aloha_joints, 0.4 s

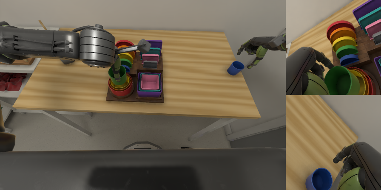R joints 108 81 -115 90 94 -45 -2, 501 -473 92, 0 1 -100, 99 17 1, 47, tips 15 4 125, 15 89 125, 6 43 74, -10 40 66, -21 39 60. L joints 92 34 -87 132 57 -103 105, 402 93 138, 1 1 -100, -98 -20 -1, 41, tips 15 -8 124, 15 -84 125, 6 -45 62, -10 -43 56, -22 -42 51. Torso joints 406. Base. Head -1 61. Camera 88 -3 507, 49 -1 -87, -1 -100 0
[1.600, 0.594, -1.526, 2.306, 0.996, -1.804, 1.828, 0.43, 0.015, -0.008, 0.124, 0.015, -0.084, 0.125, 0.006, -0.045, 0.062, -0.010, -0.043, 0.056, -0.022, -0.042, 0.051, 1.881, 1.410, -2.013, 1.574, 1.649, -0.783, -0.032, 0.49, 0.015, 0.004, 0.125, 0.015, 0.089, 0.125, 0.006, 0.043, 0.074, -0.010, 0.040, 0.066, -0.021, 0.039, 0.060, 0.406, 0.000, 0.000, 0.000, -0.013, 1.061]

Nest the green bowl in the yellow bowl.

[1.581, 0.593, -1.535, 2.302, 0.974, -1.797, 1.839, 0.27, 0.016, -0.026, 0.123, 0.016, -0.067, 0.124, 0.006, -0.045, 0.062, -0.010, -0.042, 0.056, -0.021, -0.041, 0.051, 1.881, 1.411, -2.013, 1.574, 1.650, -0.782, -0.033, 0.49, 0.015, 0.004, 0.125, 0.015, 0.089, 0.125, 0.006, 0.043, 0.074, -0.010, 0.040, 0.066, -0.021, 0.039, 0.059, 0.406, 0.000, 0.000, 0.000, -0.011, 1.060]
